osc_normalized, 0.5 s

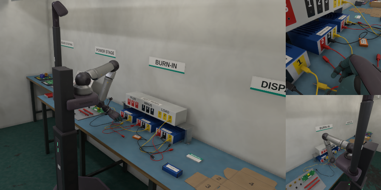R 418 9 53, 57 10 -82, 18 -98 0, 16, tips 15 25 124, 15 68 125, 7 44 74, -10 41 66, -21 39 60. Base. Camera -727 -1516 887, 65 70 -29, 74 -67 5

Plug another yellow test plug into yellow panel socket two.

[0.106, 0.018, -0.100, -0.002, 0.001, 0.014, 0.88, -0.001, 0.039, -0.009, 0.004, -0.021, -0.006, 0.000, 0.000, 0.000, 0.000, 0.000, 0.000, -0.001, 0.000, -0.006, 0.000, 0.000, 0.000]
